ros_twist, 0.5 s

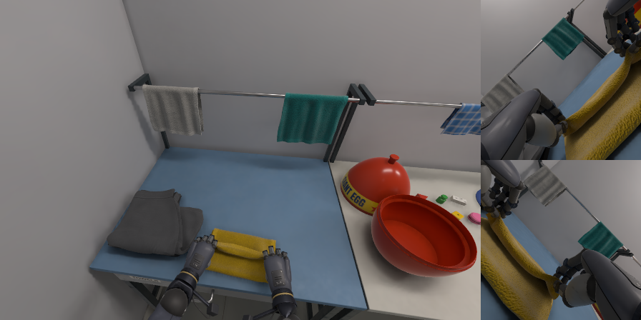R 434 -100 830, 67 -7 -73, 73 17 66, 0, tips 18 47 121, 24 61 126, 5 59 127, -13 52 122, -28 54 109. L 474 97 828, 66 -13 -74, -65 38 -66, 0, tips 16 -46 121, 16 -61 126, 3 -56 126, -12 -50 122, -27 -52 110. Base. Head 0 42. Camera 133 0 1552, 74 0 -67, 0 -100 0

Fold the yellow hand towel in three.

right_twist: {linear: {x: -0.012, y: 0.003, z: -0.028}, angular: {x: -0.01, y: -0.07, z: 0.00}}
right_gripper: {position: 0.000}
right_thumb: {thumb_x: 0.000, thumb_y: 0.000, thumb_z: 0.000}
right_index: {index_x: 0.000, index_y: 0.000, index_z: 0.000}
right_middle: {middle_x: 0.000, middle_y: 0.000, middle_z: 0.000}
right_ring: {ring_x: 0.000, ring_y: 0.000, ring_z: 0.000}
right_little: {little_x: 0.000, little_y: 0.000, little_z: 0.000}
left_twist: {linear: {x: -0.011, y: 0.001, z: -0.026}, angular: {x: -0.01, y: -0.08, z: 0.00}}
left_gripper: {position: 0.000}
left_thumb: {thumb_x: 0.000, thumb_y: 0.000, thumb_z: 0.000}
left_index: {index_x: 0.000, index_y: 0.000, index_z: 0.000}
left_middle: {middle_x: 0.000, middle_y: 0.000, middle_z: 0.000}
left_ring: {ring_x: 0.000, ring_y: 0.000, ring_z: 0.000}
left_little: {little_x: 0.000, little_y: 0.000, little_z: 0.000}
cmd_vel: {linear: {x: 0.000, y: 0.000}, angular: {z: 0.000}}
head: {pan: 0.00, tilt: 0.00}
